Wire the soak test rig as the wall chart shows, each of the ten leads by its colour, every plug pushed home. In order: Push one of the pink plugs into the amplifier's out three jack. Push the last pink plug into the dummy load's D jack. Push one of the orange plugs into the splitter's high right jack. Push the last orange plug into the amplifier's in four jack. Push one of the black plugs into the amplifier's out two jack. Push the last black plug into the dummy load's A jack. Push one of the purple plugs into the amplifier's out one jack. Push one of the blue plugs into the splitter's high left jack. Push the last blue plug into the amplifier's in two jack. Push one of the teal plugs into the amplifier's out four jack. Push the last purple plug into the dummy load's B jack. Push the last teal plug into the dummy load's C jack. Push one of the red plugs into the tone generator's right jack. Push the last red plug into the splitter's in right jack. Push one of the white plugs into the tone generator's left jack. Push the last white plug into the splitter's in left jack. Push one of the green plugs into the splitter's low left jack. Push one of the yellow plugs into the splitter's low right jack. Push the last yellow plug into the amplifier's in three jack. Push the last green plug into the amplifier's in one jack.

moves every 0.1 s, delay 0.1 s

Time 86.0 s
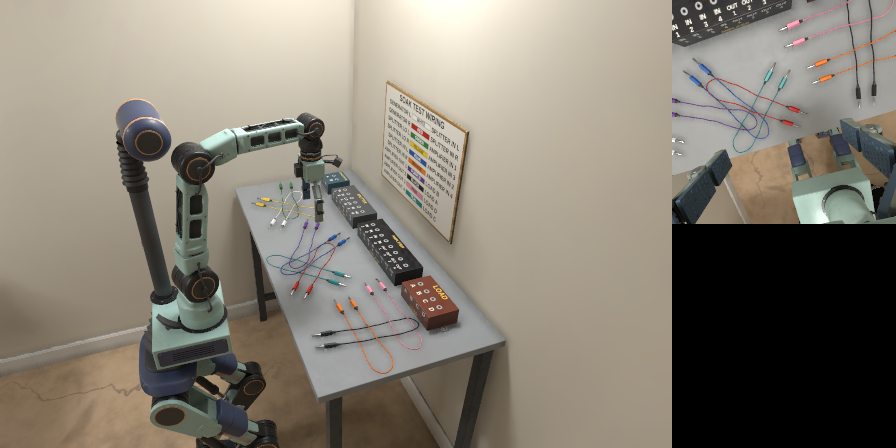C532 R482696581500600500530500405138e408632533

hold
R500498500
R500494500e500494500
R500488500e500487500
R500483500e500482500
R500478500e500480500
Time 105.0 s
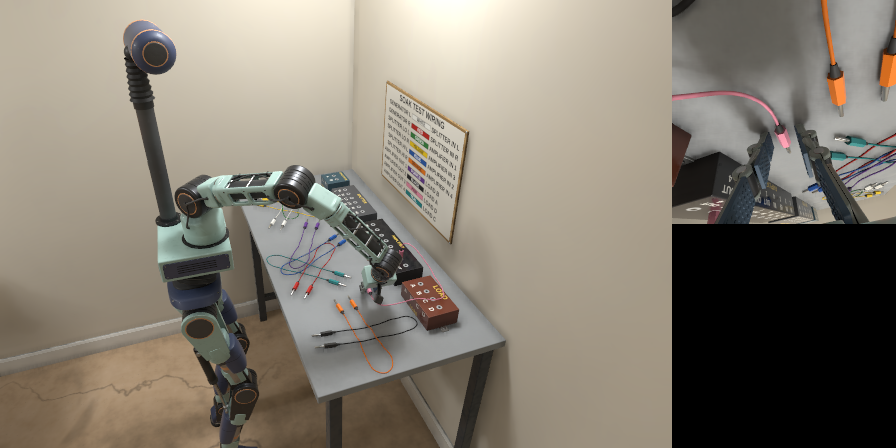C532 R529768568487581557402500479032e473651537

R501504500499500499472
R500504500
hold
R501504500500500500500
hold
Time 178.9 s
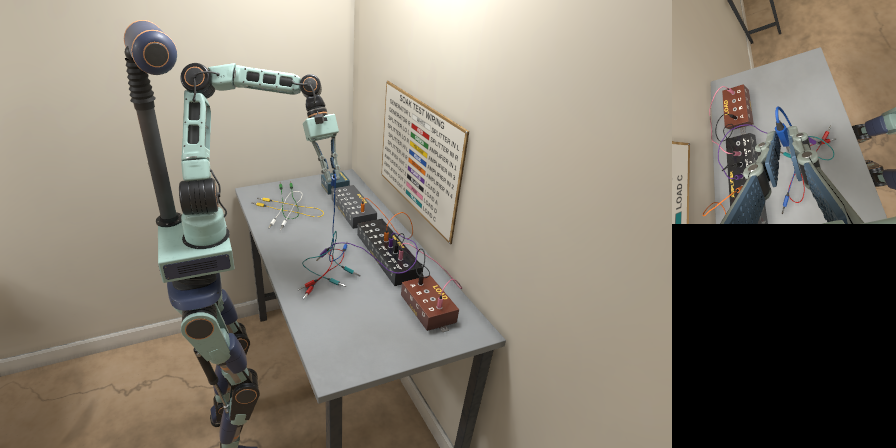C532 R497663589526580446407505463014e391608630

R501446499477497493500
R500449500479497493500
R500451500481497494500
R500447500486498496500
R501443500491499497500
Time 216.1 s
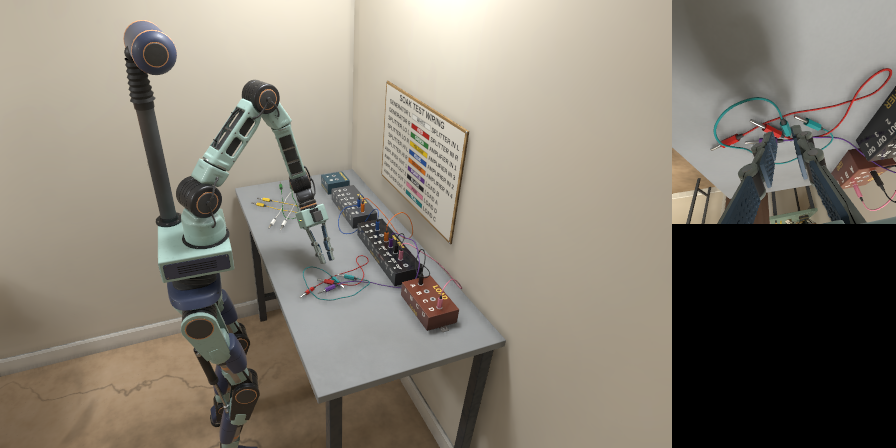C532 R490755598533582453581500558023e441614616

hold
hold
hold
R507506492500501500496
R513512485
R511518487
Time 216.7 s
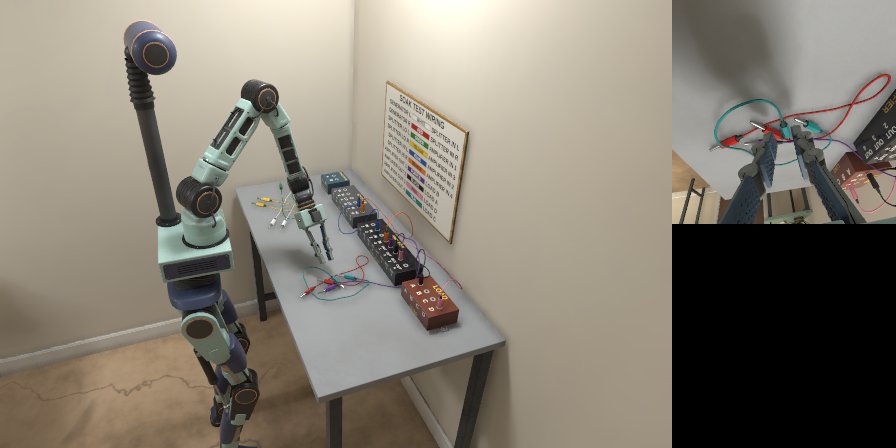C532 R492757596533582453582500558019e444616616

R506521492
R503519496
R502513497
R504509495
R507507492500500500500
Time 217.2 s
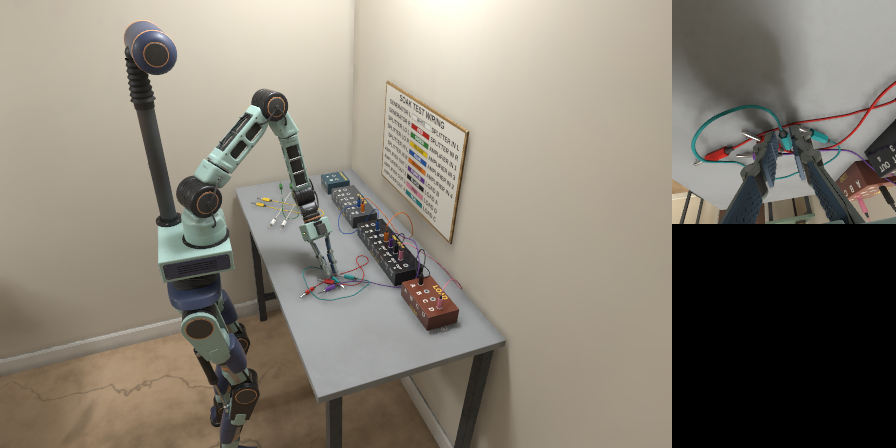C532 R495766592533582453582500558019e449624620

R508506490
R507505489
R505505491500500500490
R503505494500500500490
R501505497499500501491
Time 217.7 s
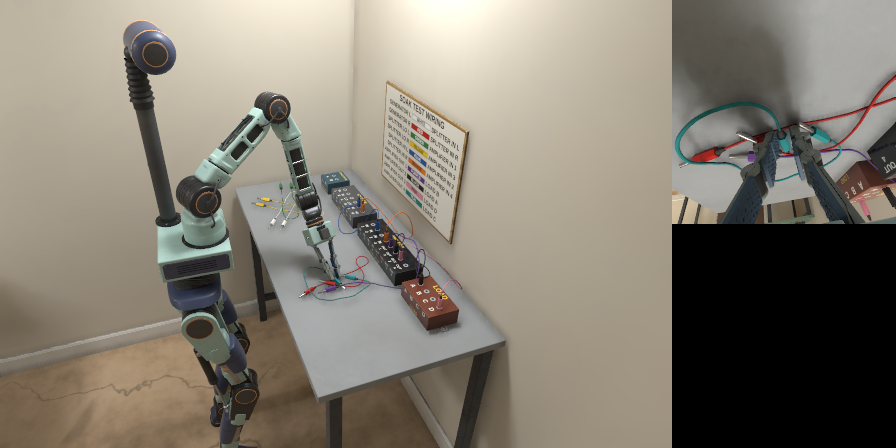C532 R498767588534582454582499558014e451625620

R499505497499501501494
R499505497500501501495
R499505497500500501495
hold
hold
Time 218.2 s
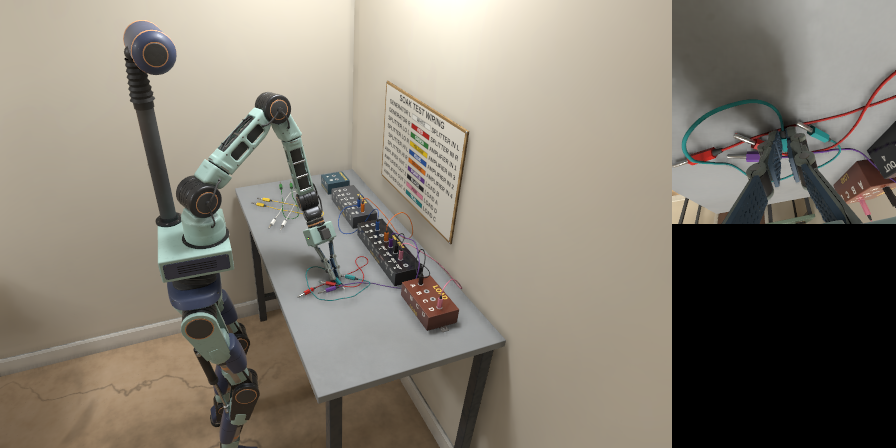C532 R498767588534582453582499558009e451625620

hold
hold
R499500499
R498495502
R496495506
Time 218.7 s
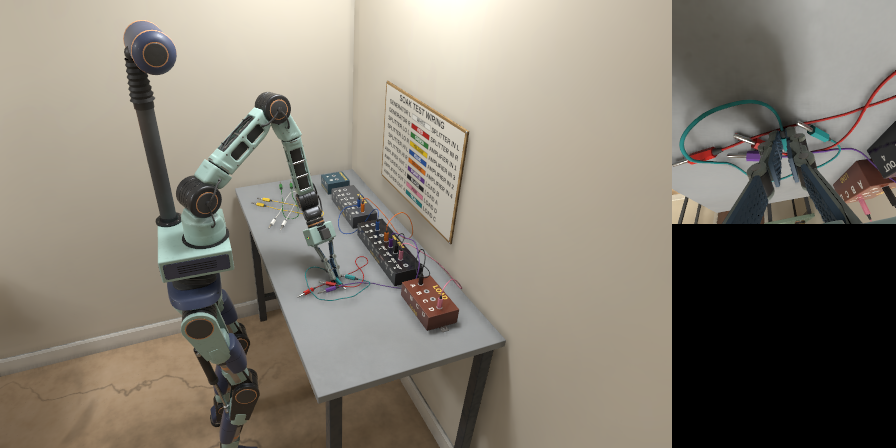C532 R498766588533582453582500557005e450624619

R494494510
R490496514
R488499517
R488502517
R489504515
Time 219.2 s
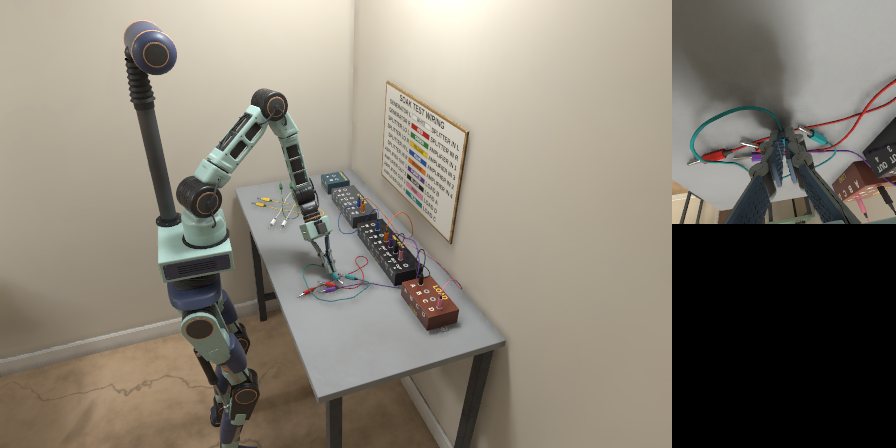C532 R493764595533582453582500558005e447622621

R492506511
R495506507500500500522
R498504503
hold
hold
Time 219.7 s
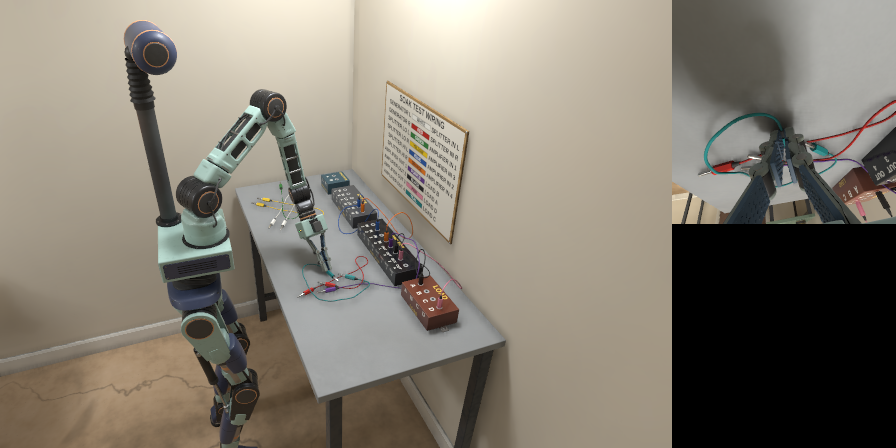C532 R491766599533581453582500557005e446624624

hold
hold
hold
hold
R500499500
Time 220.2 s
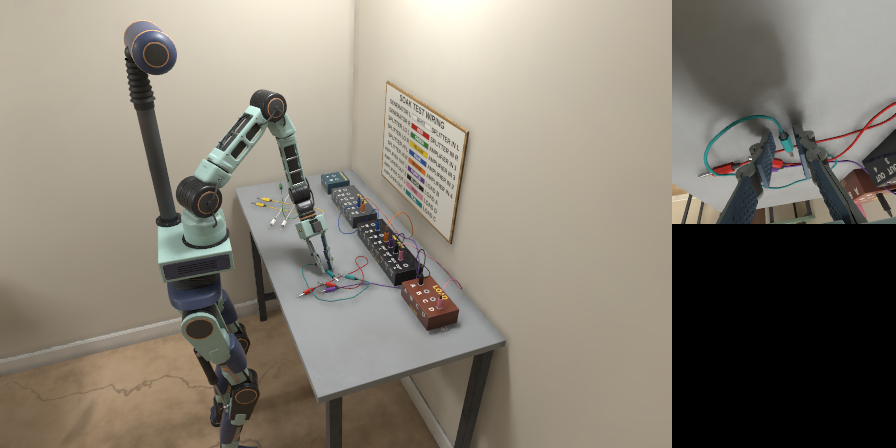C532 R490767600533582453582500558028e447624624

R500494499
R501489498
R501486499
R500486500
R500491500
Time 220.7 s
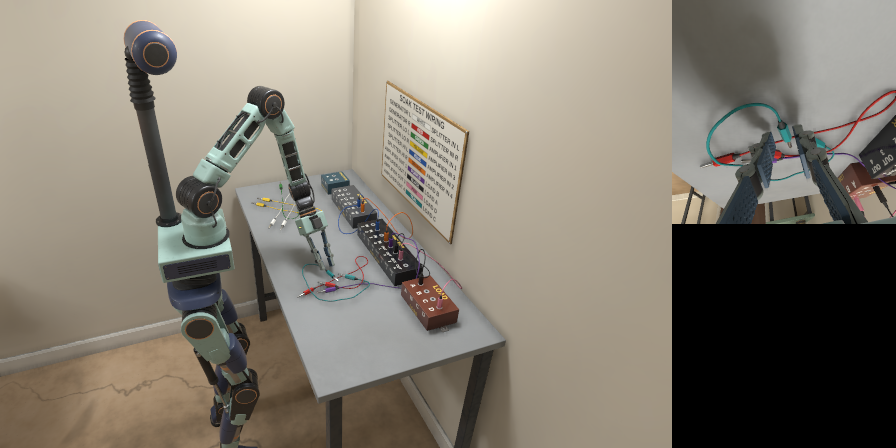C532 R491761599533582453582500558028e445619620

hold
hold
hold
R504508496
R507517493500499500500
R507519494
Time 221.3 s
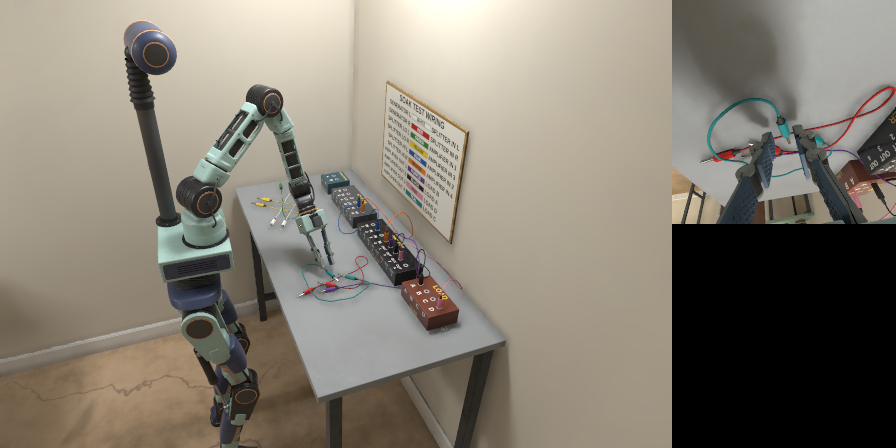C532 R492763598533582453582500558028e446622621

R503515497
R500508499
hold
R500504500500500500490
R500504500500500500490
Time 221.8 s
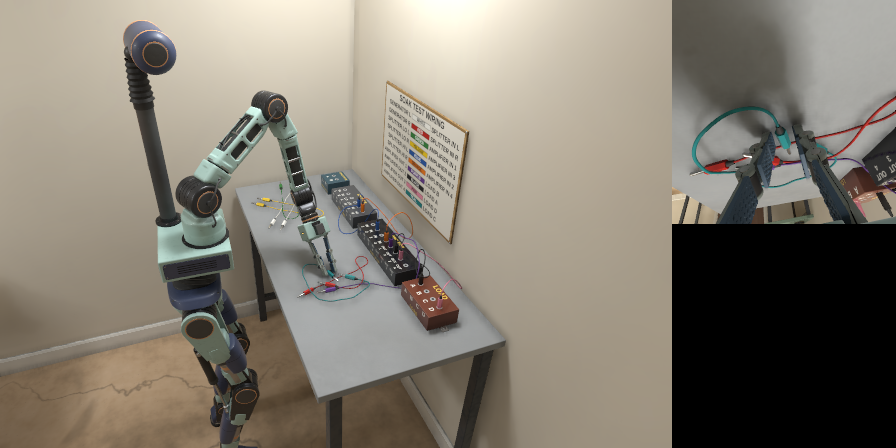C532 R493767597534582453581500558028e448625623

R500504500500500501490
R501504500501499501490
R501503500501500500491
R500503500501500500484
hold
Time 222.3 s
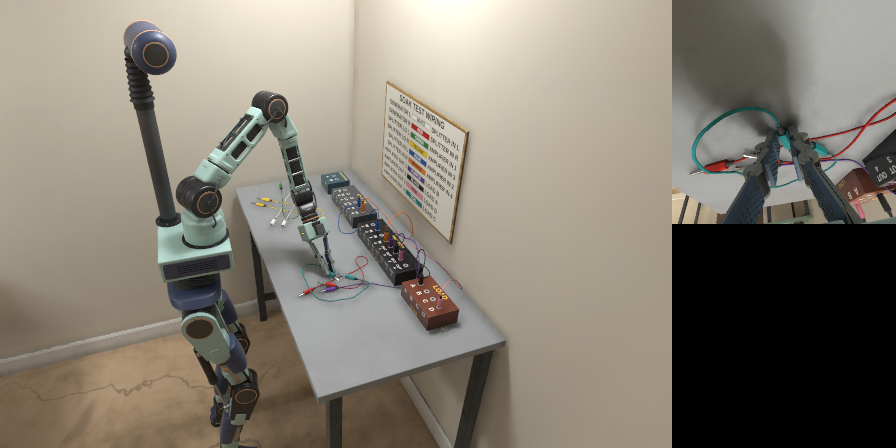C532 R493767596533582453581500558015e448625623

hold
R501503501500500500500
hold
hold
R501488501
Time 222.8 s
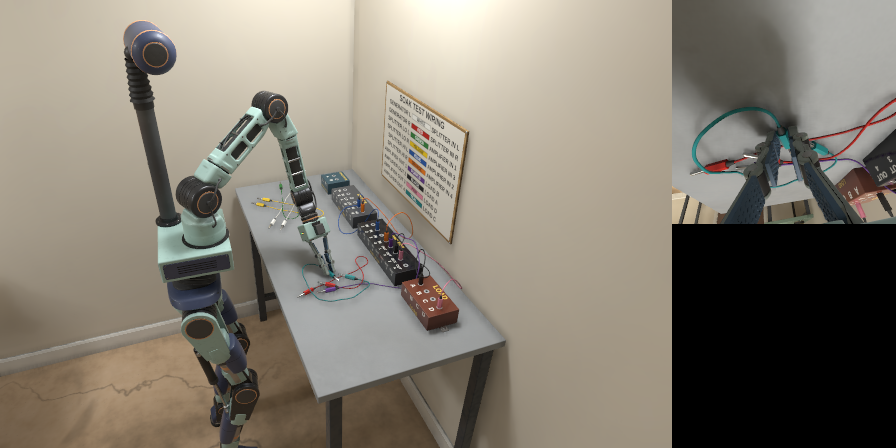C532 R493767596533582453581500558014e448625623

R501471501500500500500
R500454499497500498500
R501446499495500496500
R503441500492500494500
R506437499490500493500
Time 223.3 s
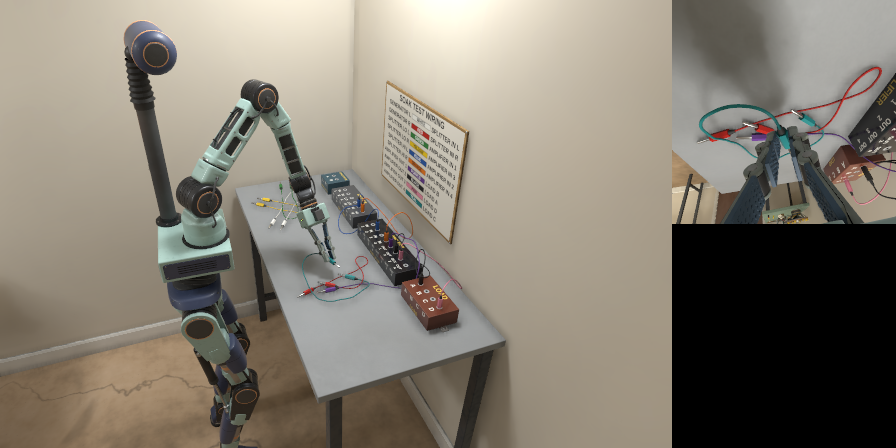C532 R494747597537578450581499559014e437609613

R507437499489500493500
R508437500489500493500
R509436499489500492500
R509436499489500492500
R510438498490500492500
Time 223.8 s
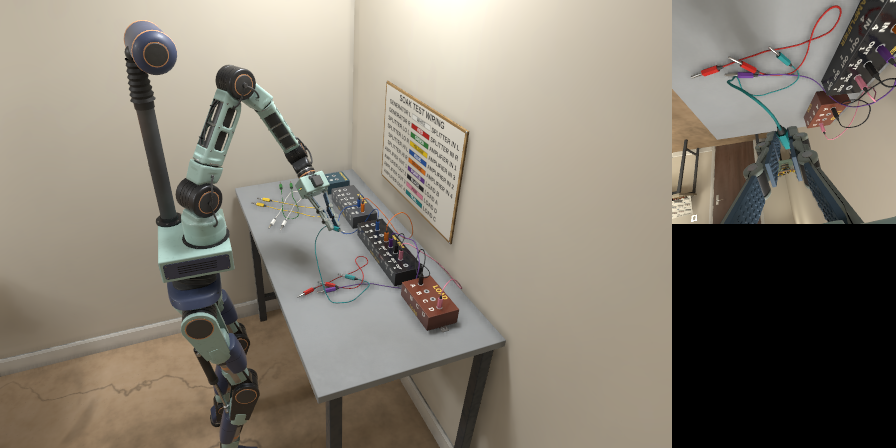C532 R497715596546564438580500560014e425600605

R510437499490500492500
R509436499489500492500
R508437499489500492500
R507436500489499492500
R505436499489499492500
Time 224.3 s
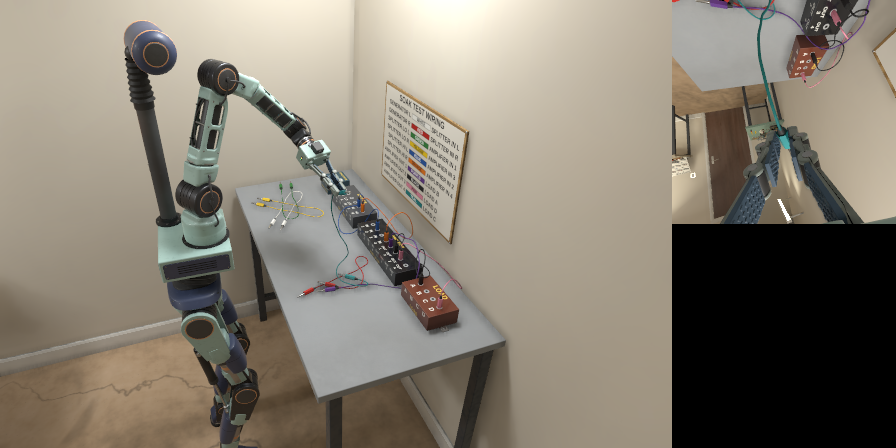C532 R503678596555543428580500560014e414594596

R504435500489500491500
R503436500489500491500
R502436501490500492500
R500435501491500493500
R500436501
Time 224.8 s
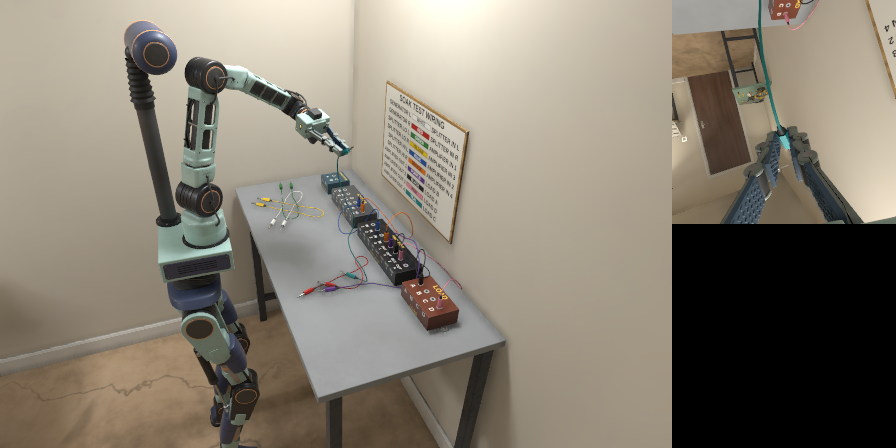C532 R504643595560522423579500561014e408591589

R500437500497500498500
R500437499
R500437500
R500436501
R500437500
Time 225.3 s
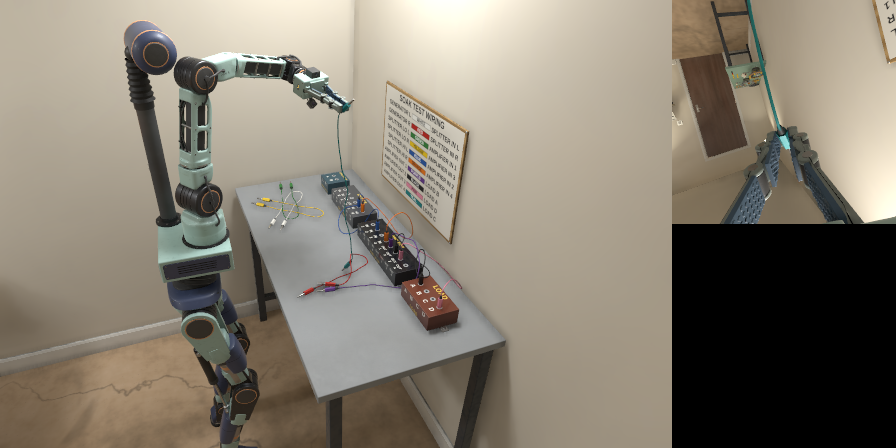C532 R504608596560518422579500561014e404590584

R500439500
R499440501
R497447505
R495455509
R492470514
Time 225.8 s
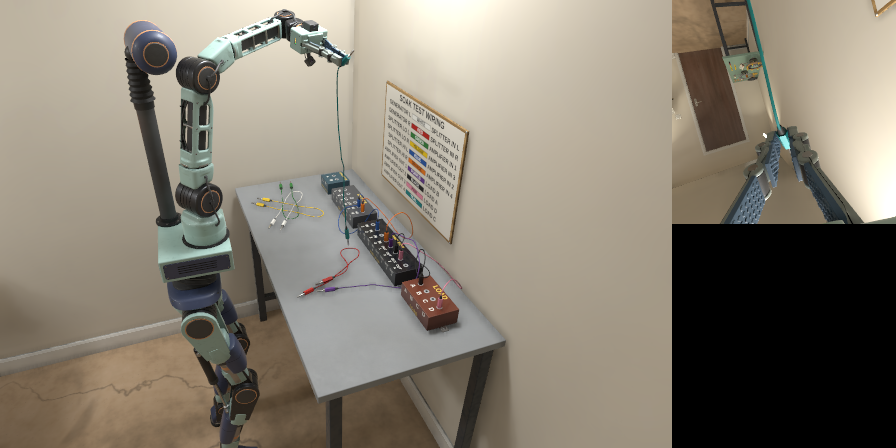C532 R503577597560518422579500561014e407591588

R491484516499500499500
R494494511
R499499504
hold
hold
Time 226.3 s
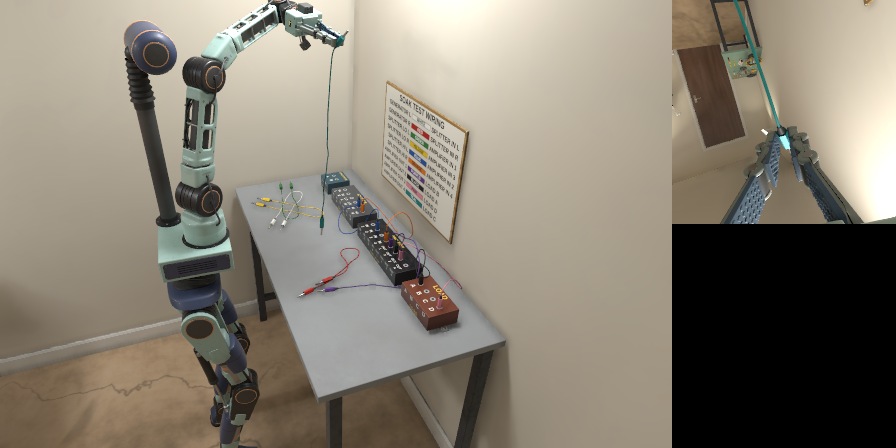C532 R500570602560517422579500561014e408592592

hold
R492507512
R484516525
R479527534
R478537536
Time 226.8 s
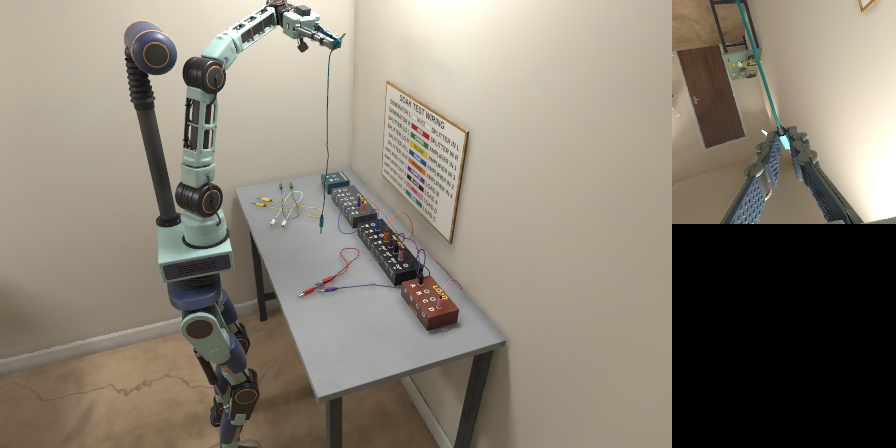C532 R496575609561517423579500562014e407592594

R479542534
R480541533e492504520
R480544533e487505525
R480548535e487507527
R486553530e493509525
